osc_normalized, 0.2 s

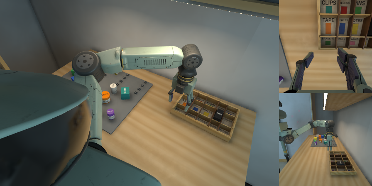R 677 -166 104, 1 0 -100, -23 -97 0, 71. Base. Camera 143 -173 677, 65 25 -71, 35 -94 0

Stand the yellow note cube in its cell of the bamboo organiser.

[-0.065, 0.282, 0.003, 0.000, 0.000, 0.000, -0.19, 0.000, 0.000, 0.000]
